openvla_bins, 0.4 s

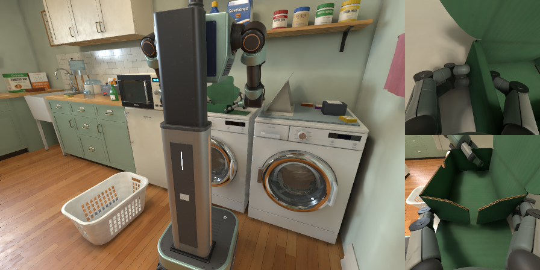R 208 -207 1431, -76 23 61, 52 -34 78, 126, tips 0 -76 144, 12 81 142, -12 77 145. L 62 -244 1570, 67 40 62, 68 2 -74, 7, tips 0 12 129, 12 -12 129, -12 -12 128. Base. Camera 1195, -3 -94 -35

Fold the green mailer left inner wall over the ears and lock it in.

128 128 128 128 128 128 253 128 126 128 128 129 128 128 129 127 128 124 127 119 127 134 10 128 135 134 128 121 131 128 123 130 128 128 128
